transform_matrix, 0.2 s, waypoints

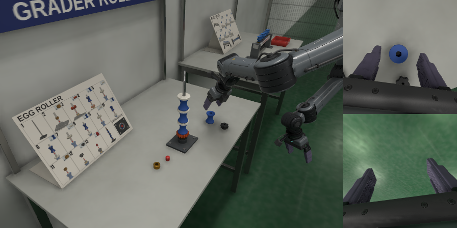R 85 62 640, -40 -8 -91, 69 -69 -24, 94. L 527 95 844, 33 -28 -90, -64 -77 0, 67. Base. Camera 337 1112 1450, 31 -78 -55, -93 -37 0
right matrix: 0.610 0.686 -0.397 0.085 0.722 -0.687 -0.079 0.062 -0.327 -0.238 -0.914 0.640; gripper: 0.094
left matrix: 0.692 -0.642 0.331 0.527 -0.578 -0.767 -0.278 0.095 0.432 0.001 -0.902 0.844; gripper: 0.067
base: 0.000 0.000 0.000

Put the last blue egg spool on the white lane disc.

right matrix: 0.610 0.686 -0.397 0.084 0.722 -0.687 -0.079 0.062 -0.327 -0.239 -0.914 0.640
left matrix: 0.692 -0.642 0.331 0.528 -0.578 -0.767 -0.278 0.094 0.433 0.001 -0.902 0.840
